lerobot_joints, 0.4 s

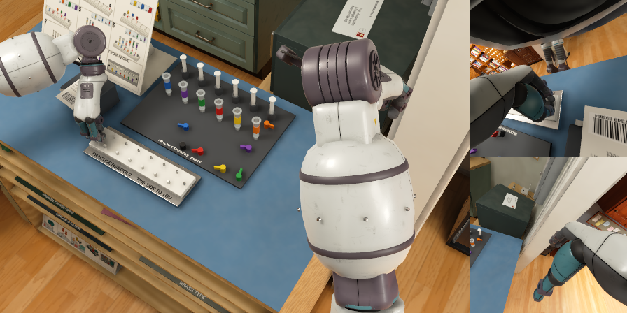R joints 114 31 -46 91 57 -110 42, 793 -155 491, 0 0 -100, 100 0 0, 119, tips 21 -14 152, 30 130 154, 6 130 155. L joints 64 70 -39 91 112 -107 -113, 554 492 52, 3 -8 -100, 68 74 -4, 6, tips 21 -44 153, 33 -71 154, 9 -71 153. Torso joints 470. Base. Camera 285 -440 1189, 36 44 -82, 76 -65 -2
{"right_j1.pos": 113.9, "right_j2.pos": 30.8, "right_j3.pos": -46.1, "right_j4.pos": 91.1, "right_j5.pos": 56.7, "right_j6.pos": -109.8, "right_j7.pos": 41.7, "right_grip.pos": 100, "right_thumb_x.pos": 21.3, "right_thumb_y.pos": -13.6, "right_thumb_z.pos": 151.9, "right_index_x.pos": 30.0, "right_index_y.pos": 129.6, "right_index_z.pos": 153.6, "right_middle_x.pos": 5.7, "right_middle_y.pos": 130.2, "right_middle_z.pos": 154.5, "left_j1.pos": 64.0, "left_j2.pos": 69.8, "left_j3.pos": -39.1, "left_j4.pos": 91.5, "left_j5.pos": 112.2, "left_j6.pos": -106.8, "left_j7.pos": -113.2, "left_grip.pos": 5, "left_thumb_x.pos": 20.9, "left_thumb_y.pos": -44.3, "left_thumb_z.pos": 152.9, "left_index_x.pos": 33.3, "left_index_y.pos": -71.5, "left_index_z.pos": 154.4, "left_middle_x.pos": 8.7, "left_middle_y.pos": -70.9, "left_middle_z.pos": 153.1, "t1.pos": 469.9, "forward.pos": 0.0, "left.pos": 0.0, "turn_left.pos": 0.0}

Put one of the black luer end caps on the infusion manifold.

{"right_j1.pos": 113.6, "right_j2.pos": 31.0, "right_j3.pos": -46.0, "right_j4.pos": 91.2, "right_j5.pos": 56.8, "right_j6.pos": -109.7, "right_j7.pos": 41.7, "right_grip.pos": 100, "right_thumb_x.pos": 21.2, "right_thumb_y.pos": -13.5, "right_thumb_z.pos": 151.9, "right_index_x.pos": 30.0, "right_index_y.pos": 129.5, "right_index_z.pos": 153.6, "right_middle_x.pos": 5.7, "right_middle_y.pos": 130.2, "right_middle_z.pos": 154.5, "left_j1.pos": 74.6, "left_j2.pos": 67.6, "left_j3.pos": -51.8, "left_j4.pos": 91.4, "left_j5.pos": 107.4, "left_j6.pos": -115.5, "left_j7.pos": -128.3, "left_grip.pos": 0, "left_thumb_x.pos": 22.1, "left_thumb_y.pos": -61.7, "left_thumb_z.pos": 147.0, "left_index_x.pos": 31.7, "left_index_y.pos": -63.3, "left_index_z.pos": 151.2, "left_middle_x.pos": 8.4, "left_middle_y.pos": -63.5, "left_middle_z.pos": 149.6, "t1.pos": 471.3, "forward.pos": 0.0, "left.pos": -0.1, "turn_left.pos": 0.0}
